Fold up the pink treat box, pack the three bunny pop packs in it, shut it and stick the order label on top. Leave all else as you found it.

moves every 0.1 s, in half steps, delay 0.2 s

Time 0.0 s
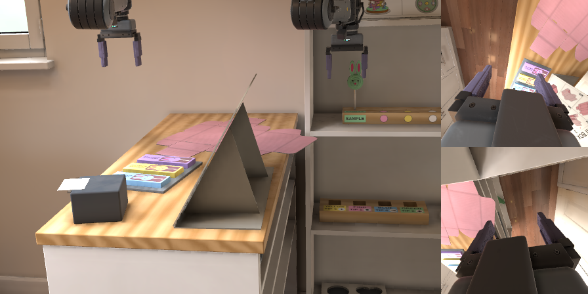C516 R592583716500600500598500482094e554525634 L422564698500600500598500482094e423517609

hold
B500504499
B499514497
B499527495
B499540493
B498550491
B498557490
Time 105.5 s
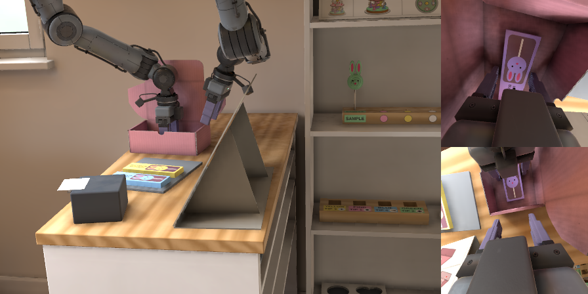C516 R484609699464593512530500595060e508538617 L453628710500600500472500404067e385531673

L497404469
L490438423499504502500
L483472384499506502500
L484492367499506502500
L484500364499506502500
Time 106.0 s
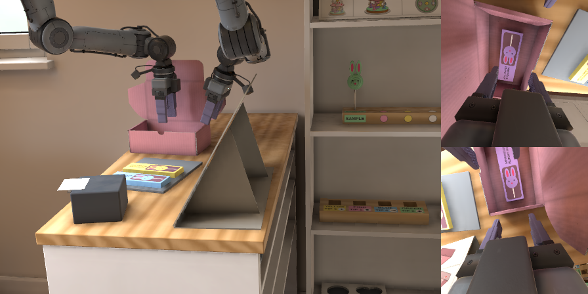C516 R484609699464593512530500595060e508538617 L451606696501600501470501405067e380538656

L485502362500506500500
L484510367500506500500
L483524375499506502500
L484534399497504500500
L484538431
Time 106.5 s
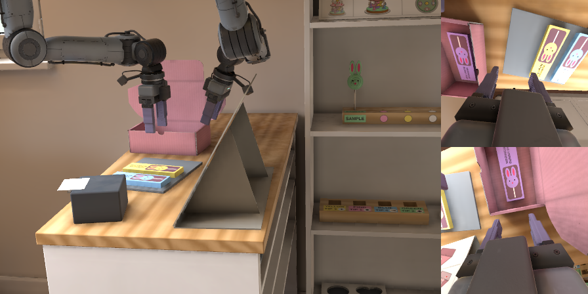C516 R483609699464593512530500595060e508538617 L446608659500600501465501406067e366541642

L489532460
L495520481
L499508492
hold
hold
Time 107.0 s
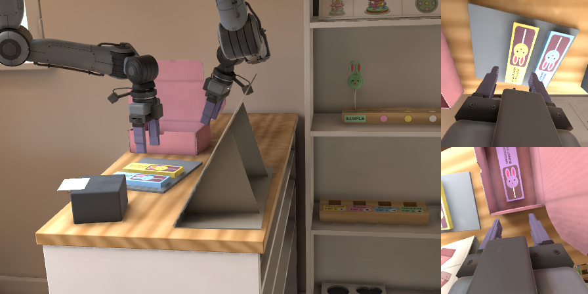C516 R483609699464593512530500595060e508538617 L443615648500600500464500407067e361540647

L509522495500500500505
L517544488
L515550491
L508546493
L503540497
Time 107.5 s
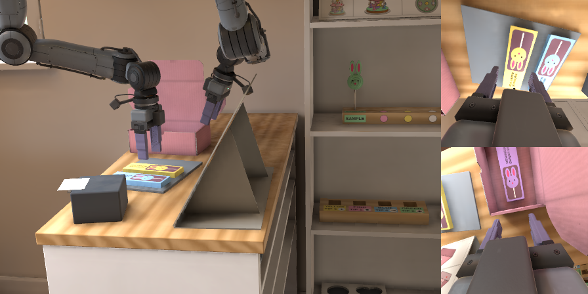C516 R484609699464593512530500595060e508538617 L446621646500600500464500407067e364539653

L500530500
L500518500
L500508500
hold
L500500500
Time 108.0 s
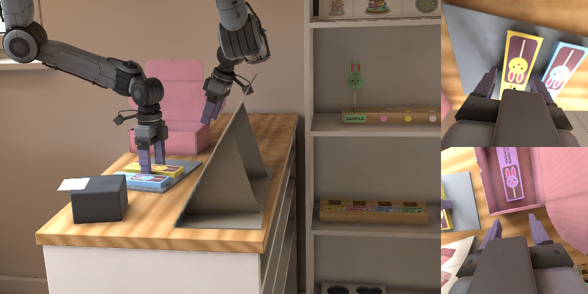C516 R483609699464593512530500595060e508538617 L446630646500600500464500407072e367539655

hold
hold
L500500500500500500480
hold
hold
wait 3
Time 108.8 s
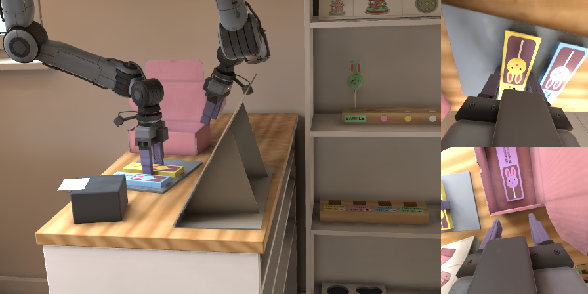C516 R483609699464593512530500595060e508538617 L446630646500600500464500407054e367539656

L501482498
L501452498
L502424504
L503402518
L504414552500498500500
L506450595502496501500
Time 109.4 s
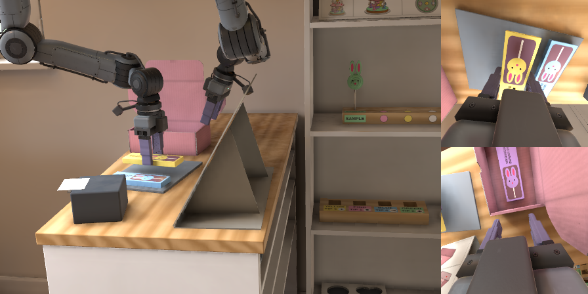C516 R483609699464593512530500595060e508538617 L447617647500600500464500407054e364540647

L509478626502496501500
L513492634500496500500e553498533
L511498632500494500500
L511496632502494501500
L511498630502494501500
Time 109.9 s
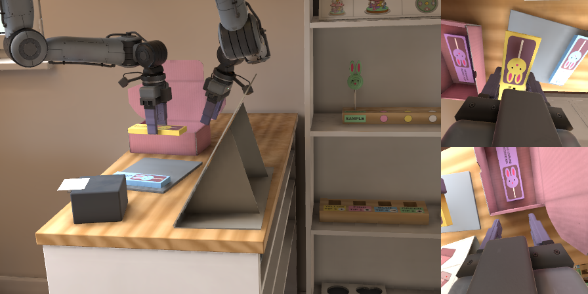C516 R483609699464593512530500595060e508538617 L449607676500600500468500405054e375540648

L513504627500494500500
L511526604
L507556562
L500574526
L499574507
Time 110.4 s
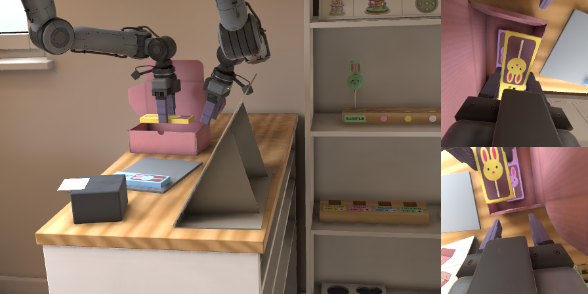C516 R484609700464593512530500595060e508538617 L453611708500600499472499404054e383533669

L499562502
L498542499
L500524497
hold
hold
